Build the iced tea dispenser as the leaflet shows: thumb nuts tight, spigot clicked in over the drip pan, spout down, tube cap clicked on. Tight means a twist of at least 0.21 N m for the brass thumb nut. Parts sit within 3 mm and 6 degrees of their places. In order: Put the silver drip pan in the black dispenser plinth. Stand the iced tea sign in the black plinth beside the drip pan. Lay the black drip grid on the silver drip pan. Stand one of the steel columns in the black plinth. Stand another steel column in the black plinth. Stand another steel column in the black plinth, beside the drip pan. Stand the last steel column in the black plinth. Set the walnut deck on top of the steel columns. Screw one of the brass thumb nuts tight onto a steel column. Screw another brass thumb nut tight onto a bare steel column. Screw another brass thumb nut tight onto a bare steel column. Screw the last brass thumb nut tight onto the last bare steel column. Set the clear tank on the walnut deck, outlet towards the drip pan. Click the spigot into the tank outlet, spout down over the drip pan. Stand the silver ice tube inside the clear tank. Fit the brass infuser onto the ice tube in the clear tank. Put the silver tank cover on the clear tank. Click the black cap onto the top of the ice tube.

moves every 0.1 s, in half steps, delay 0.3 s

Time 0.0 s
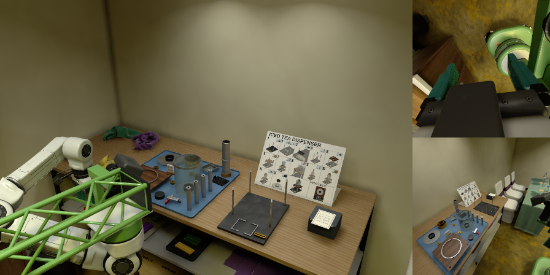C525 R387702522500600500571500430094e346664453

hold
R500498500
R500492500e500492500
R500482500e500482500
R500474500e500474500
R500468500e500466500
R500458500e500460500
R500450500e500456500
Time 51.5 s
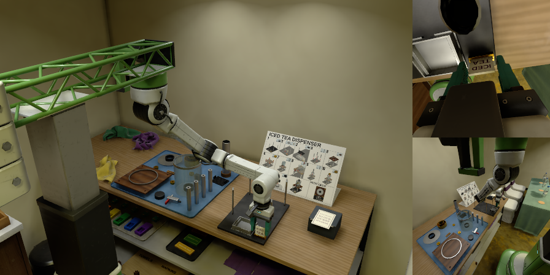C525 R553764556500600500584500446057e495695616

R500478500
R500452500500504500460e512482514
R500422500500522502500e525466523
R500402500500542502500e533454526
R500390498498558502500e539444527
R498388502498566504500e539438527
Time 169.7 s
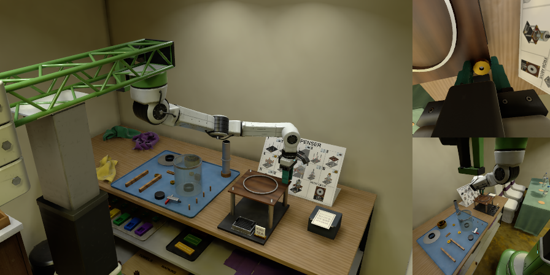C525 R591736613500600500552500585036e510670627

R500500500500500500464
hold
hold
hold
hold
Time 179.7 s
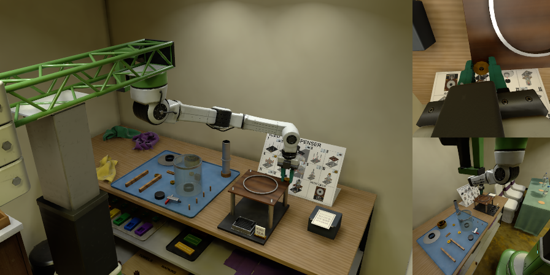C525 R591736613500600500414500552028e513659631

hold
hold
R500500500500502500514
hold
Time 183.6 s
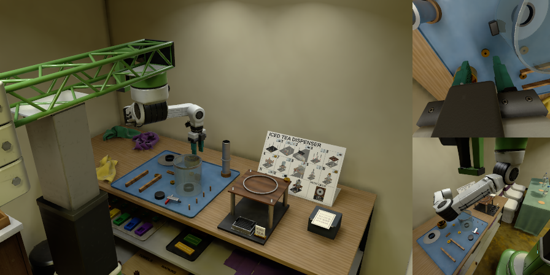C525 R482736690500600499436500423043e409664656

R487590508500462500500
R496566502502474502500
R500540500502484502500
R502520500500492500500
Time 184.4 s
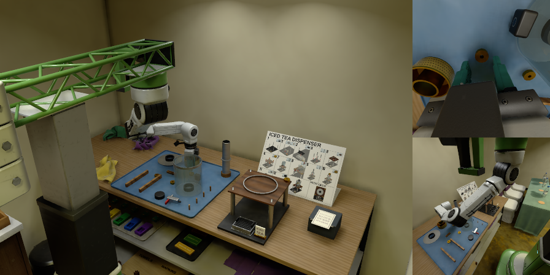C525 R474763695500600499477499403043e411680648

R500500500
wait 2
R500520498e504502500
R498542498
R498550498
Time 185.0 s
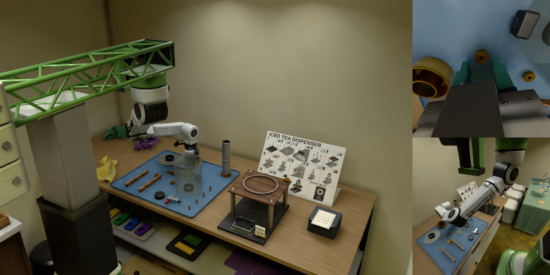C525 R474764695500600500478500402043e411680648

R500540500
R500522500
R500508500
hold
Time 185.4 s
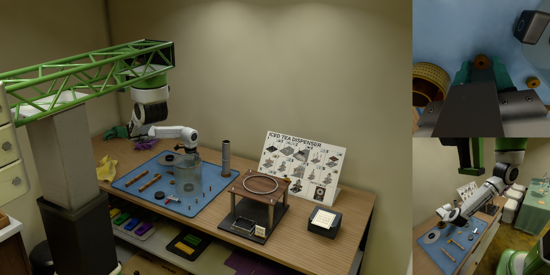C525 R474771695500600499478499402043e413682647

R500500500502500500460
R500500500502500500460
R500498500500500500460
hold
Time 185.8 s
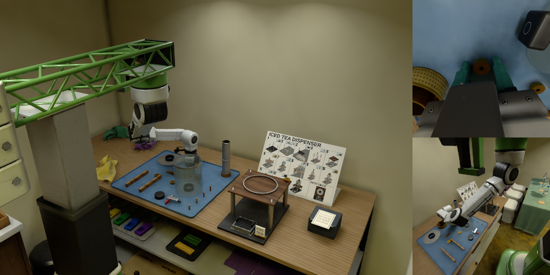C525 R474774695500600499478499402043e414684647

R500498500500500500464
hold
hold
hold
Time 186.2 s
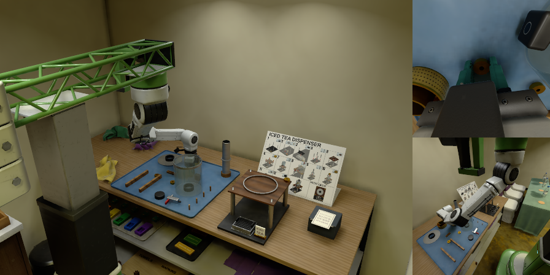C525 R474774695500600500478500403029e414684647

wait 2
R500478500500496500500
R500452498500488500500
R502424498500476500500
R507408493500468500500e473470509
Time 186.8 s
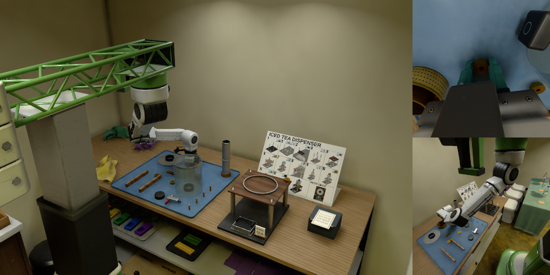C525 R474773695500600500478500402029e414684647

R516404488500464500500e478470511
R525410479498462500500e489478511
R534422470498460500500e501488510
R543432465498460500500e509492509
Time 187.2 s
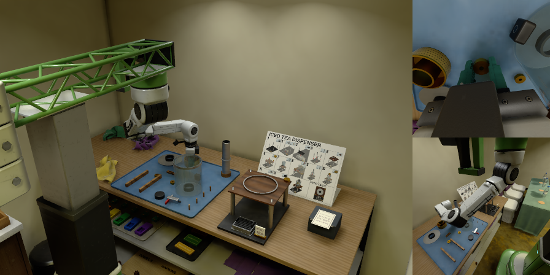C525 R475757694500600501496501400029e409680648

R552444456500462500500
R561452449500462500500
R572462438498462500500
R579470433498462500500
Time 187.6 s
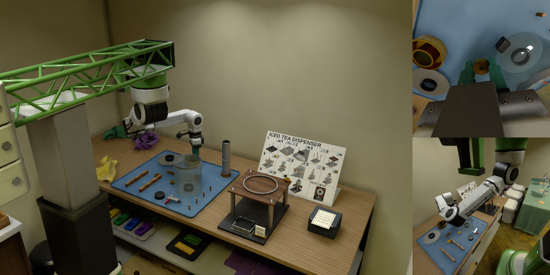C525 R482741688500600500525500403029e408676650

R583476430500462500500
R583480428500460500500e567516508
R583480428500460500500
R584480426500462500500
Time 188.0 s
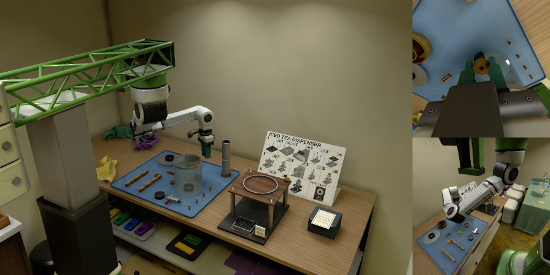C525 R498734675500600500550500413029e417679651

R584480424500462500500e579498512
R580482423500462500500e578478522
R574484420500460500500e577478515
R571486414498460500500e578484507
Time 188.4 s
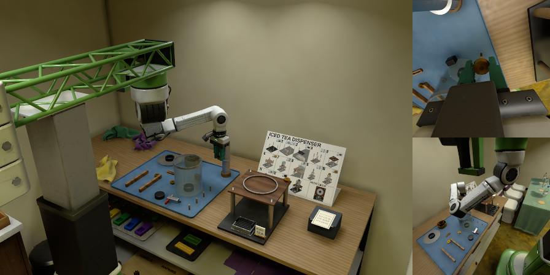C525 R518729658500600501574501433029e436682653

R567488412498460500500e578488502
R564492409500462500500e578498491
R558494404500462498500e578494489
R552494402500460498500e577498481
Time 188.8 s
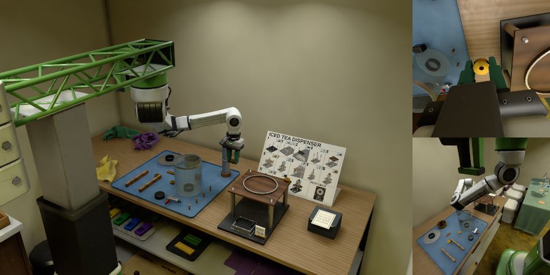C525 R531727643499600500589501454029e448679655

R549496399498460500500e577496479
R547498397498462500500e580496473
R547500397500462500500e579502463
R545498397500462500500e577512451
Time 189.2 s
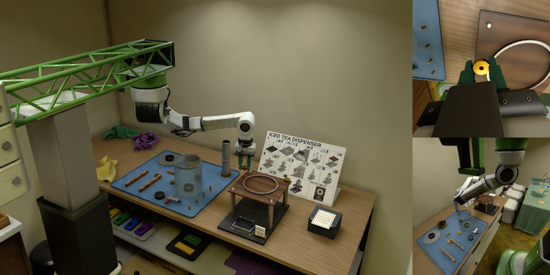C525 R543726623500600500598500480029e465678653

R545500399500460500500e573512446
R542500402500460498500e572494454
R537500410500462498500e566490458
R534502420500462500500e556500454
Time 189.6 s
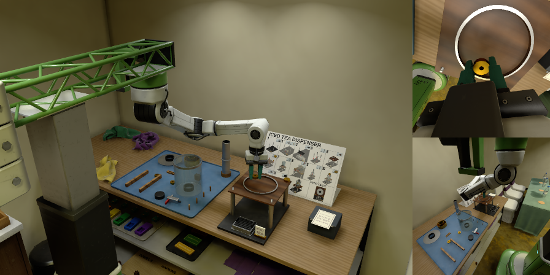C525 R553726602499600500600501508029e482678646

R531504429498466500500e546508453
R526506439500474498500
R519508456500484498500
R514510469500492500500
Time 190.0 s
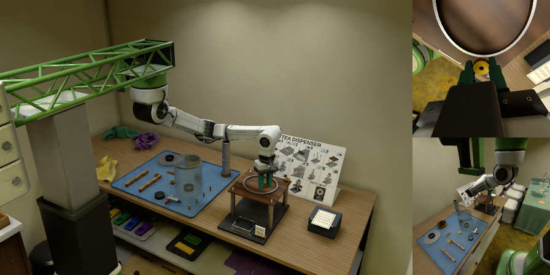C525 R561726584499600500594501535029e496678636

R508508483
R503506490500498500500
hold
R500500498
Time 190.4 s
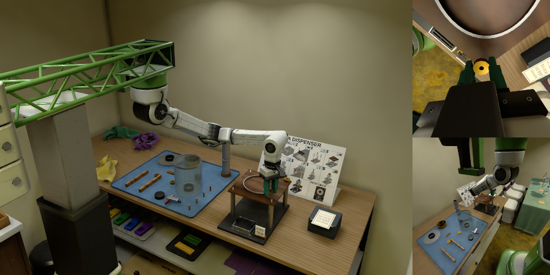C525 R565728576499600500590501544029e502679629

hold
hold
R500498500
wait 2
R503506494
R505514489
R505518489
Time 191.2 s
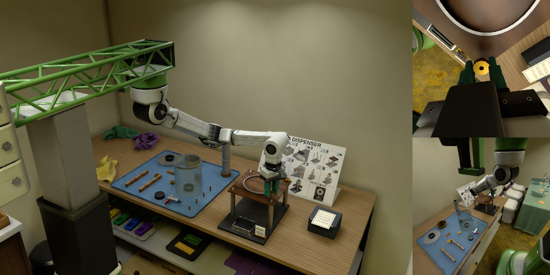C525 R565729575499600500589501545029e503679628

R503514494
R500510498
R500508498
R500510500
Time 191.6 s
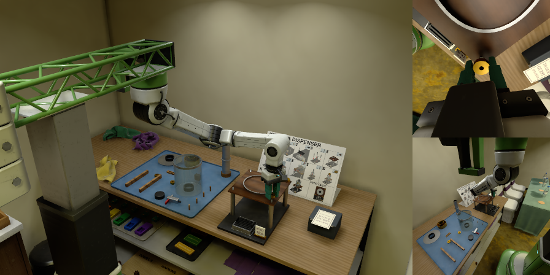C525 R566731573499600500589501545029e503680626

R500514500
R500512500
R500508500
hold
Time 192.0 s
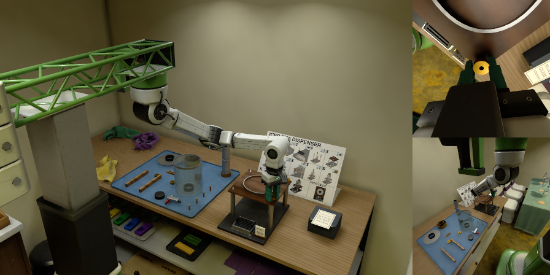C525 R566733573499600500589501545029e503681625

R500502500
hold
hold
R500502500498546498500e505484511
R500502500498590498500
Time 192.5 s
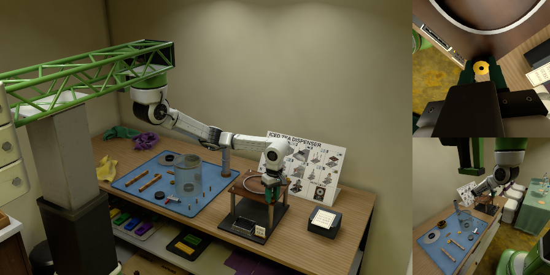C525 R566735573499600500589501545029e502682625

R500502500500612500500
R500502500502614500500e516466514
R500502500500614500500
R500502500500614500500e514466514
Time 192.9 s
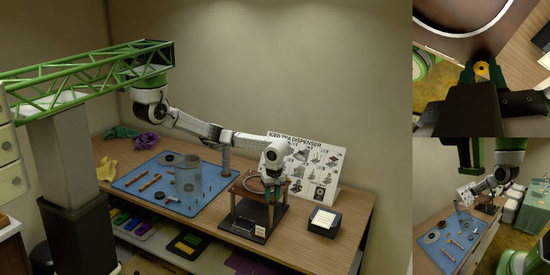C525 R566735573500600499600500506029e503679627

R500502500500614498500
R500502500500614498500
R500502500500614500500e513470508
R500502500500614500500
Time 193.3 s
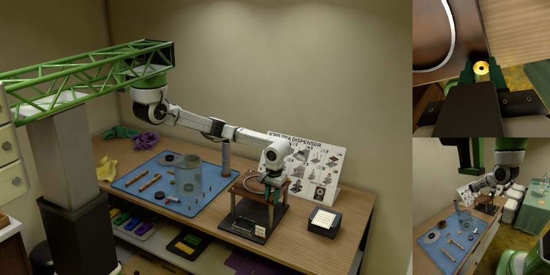C525 R566735573499600500573501431029e506673629

R502502500500614500500e511470505
R502502500500612500500
R502502500500612498500e509474505
R502502500500614498500
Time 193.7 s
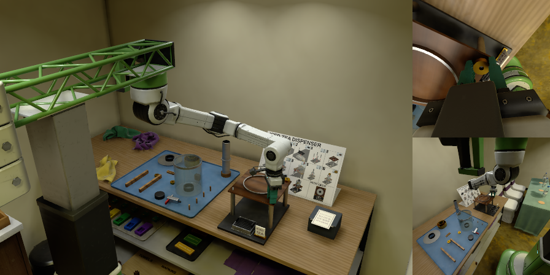C525 R566735573499600500500500400029e509667631

R502502500500614500500
R502502500500614500500e510476501
R502502498500614498500
R502502498500614498500
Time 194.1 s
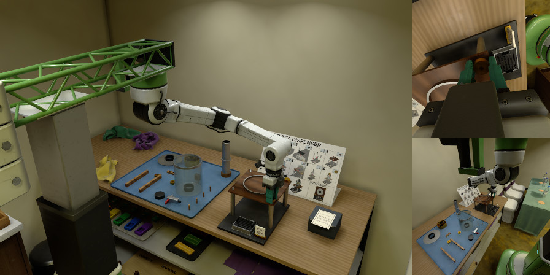C525 R566735573500600500427500431029e511661632

R500502498500612500500e508480501
R500502498500612500500
R500502498498614500500e508482499
R500502498498614500500
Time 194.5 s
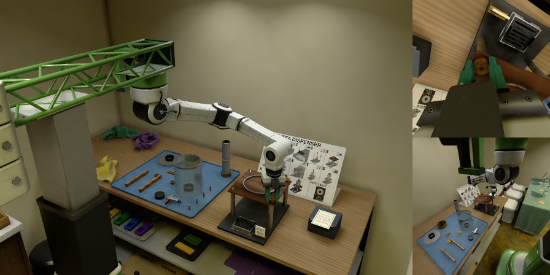C525 R566735573500600501401500516029e513656632

R500502498500614498500
R500502498500614498500e506484499
R500502498500614500500
R500502498500612500500
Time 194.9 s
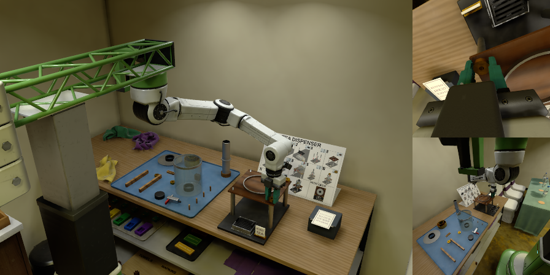C525 R566735573500600500436500576029e514653633

R500502498498600500500e504486500
R500502500498582500500
R500502500500550500500
hold
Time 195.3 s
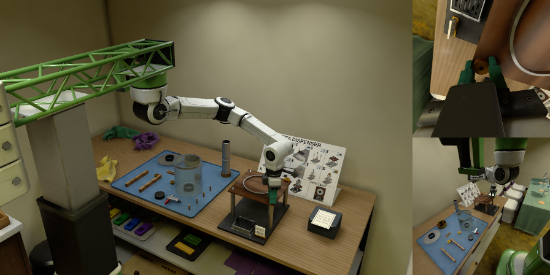C525 R566735573500600500510500599029e515650632

hold
hold
R500502500500500500510
R500502500500500500507
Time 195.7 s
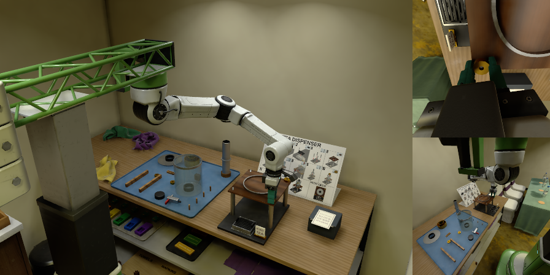C525 R566735573500600500540500592029e516649632

hold
hold
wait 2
R500498500500476500500
R500498500500436500500
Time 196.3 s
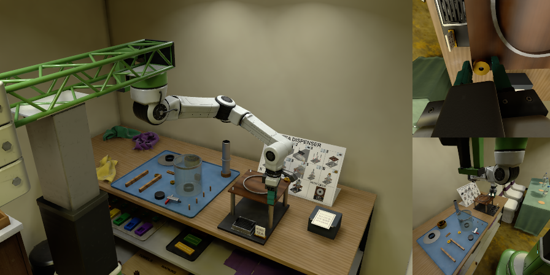C525 R566736573500600500540500592035e516649632

R498498500500406500500e496510502
R498498500500394500500
R500500500500394500500e496510502
R500500498500394500500
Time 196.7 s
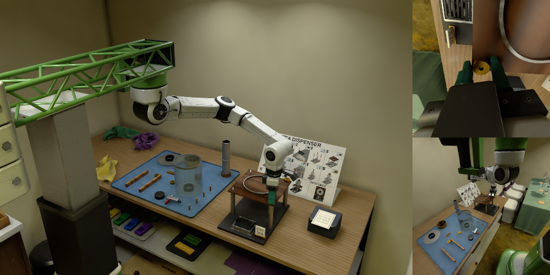C525 R566736573500600500520500598036e516650632

R500498498500394500500
R498498500500394500500e496512500
R500500500500394502500
R500500500500394502500
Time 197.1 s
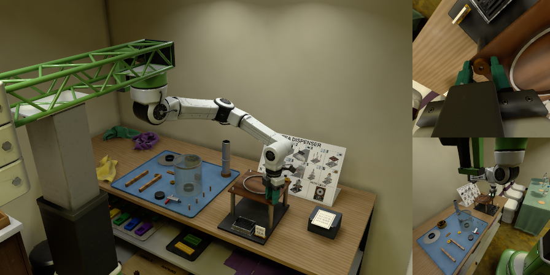C525 R566736573500600500447500585036e514652633

R500500500500394500500e494516499
R498498500502394500500
R500500500502394500500
R500500500500394500500e494518499
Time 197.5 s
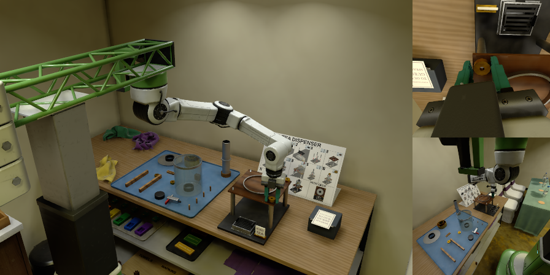C525 R566736573500600500403500525036e513656633

R500500500500394500500
R500498500500394500500
R498500500500394500500e492520497
R500500500500394500500
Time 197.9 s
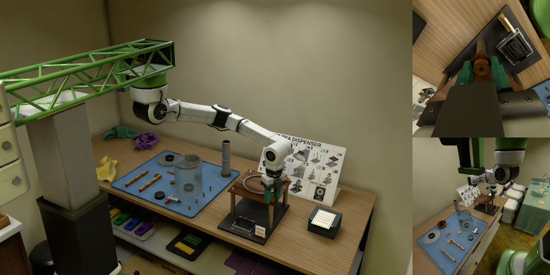C525 R566736573500600500413500451036e512659632

R500500500500394500500
R500500500500392500500e491522495
R500500500500394500500
R500500500500394500500
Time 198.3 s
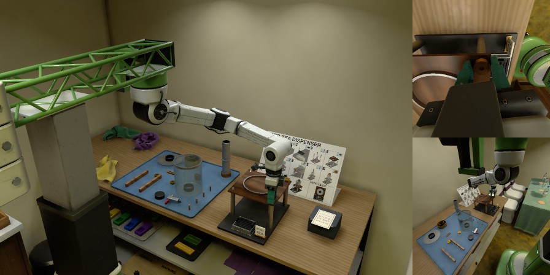C525 R566735573500600500471500404036e510664632

R498500500500394500500e491526493
R500498500500394500500
R500500498500394500500
R500500500500394500500e489526491
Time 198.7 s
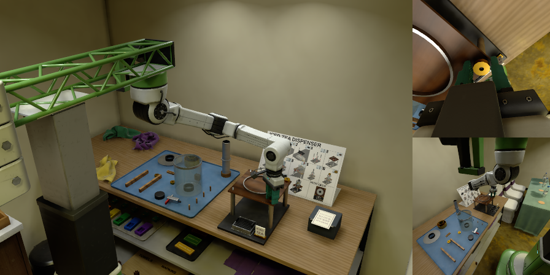C525 R566736573500600500545500411036e508669631

R500500500500400500500
R500498500500412500500
R498500498500438500500
R498500498500470500500
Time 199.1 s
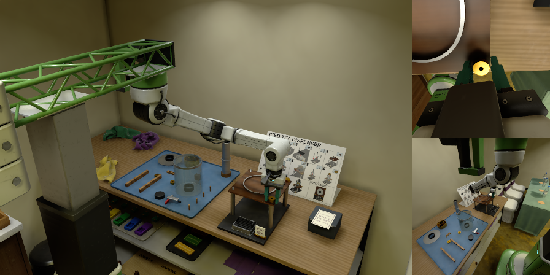C525 R566736573500600500594500467036e505675629

R500500500
hold
R500498500500502500464
hold
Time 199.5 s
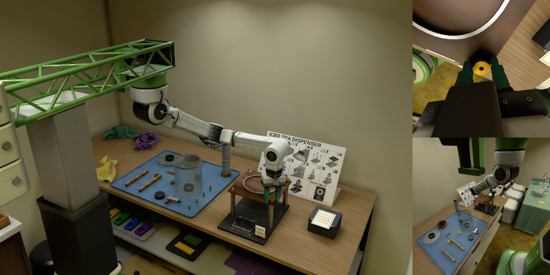C525 R566736573500600500599500513036e504679627

hold
hold
hold
hold
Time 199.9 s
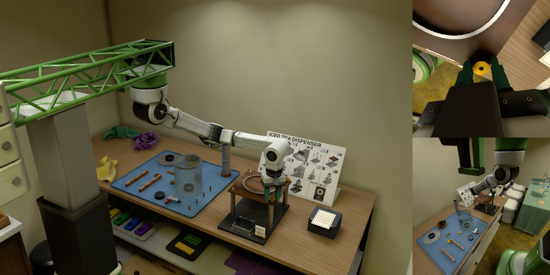C525 R566735573500600500599500512036e504679627

hold
hold
R500500500500542500500e507482509
R500500500500584500500
R500500500500606500500
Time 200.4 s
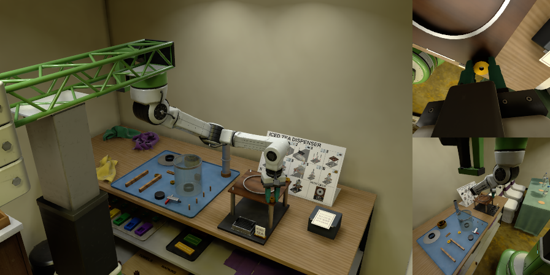C525 R566735573500600500599500512027e504679627

R500500500500608500500e513470512
R500500500500606500500
R500500500500606500500e513468510
R500500500500608500500
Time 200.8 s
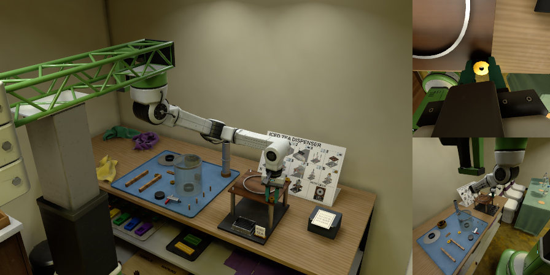C525 R566735573500600500590500456027e505675629

R500500500500608500500
R500500500500606500500e511474507
R500500500498606500500
R500500500498606500500e509474505
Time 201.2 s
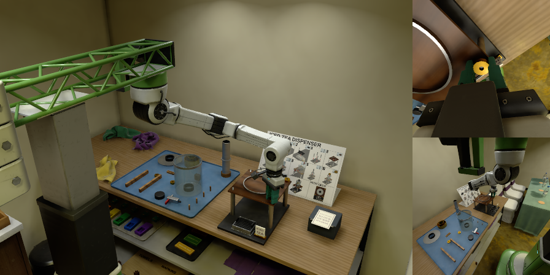C525 R566735573500600500533500406027e508668631

R500500500500608500500
R500500498500608500500
R500500498498606500500e510480501
R500500500498606500500
